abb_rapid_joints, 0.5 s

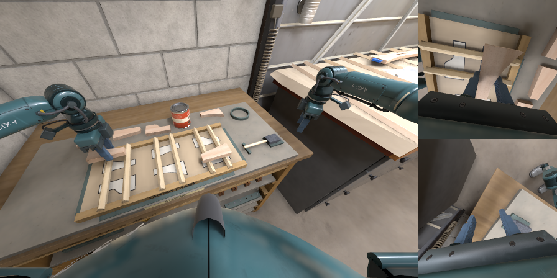R joints 93 46 -102 59 -83 82 -52, 575 -399 89, 0 0 -100, -90 44 0, 53. L joints 79 71 -81 109 -94 90 145, 415 348 98, -1 0 -100, 95 30 -1, 34. Torso joints 354. Base. Head 0 46. Camera 110 0 483, 69 0 -72, 0 -100 0
T_ROB_R: MoveAbsJ [92.6,46.4,-102.0,58.7,-83.1,82.0,-52.0], vmax, fine, tool0;
T_ROB_R: g_MoveTo 52.7;
T_ROB_L: MoveAbsJ [79.1,71.3,-81.4,109.2,-93.6,89.7,144.9], vmax, fine, tool0;
T_ROB_L: g_MoveTo 33.7;
Set_torso [354.0];
Set_base [0.0,0.0,0.0];
Set_head [0.0,46.0];

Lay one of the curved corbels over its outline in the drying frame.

T_ROB_R: MoveAbsJ [92.3,46.4,-102.1,58.7,-83.3,81.5,-51.8], vmax, fine, tool0;
T_ROB_L: MoveAbsJ [77.2,70.1,-82.1,109.8,-95.2,87.6,149.4], vmax, fine, tool0;
T_ROB_L: g_MoveTo 0.1;
Set_base [0.1,-0.2,0.0];
Set_head [0.1,45.9];
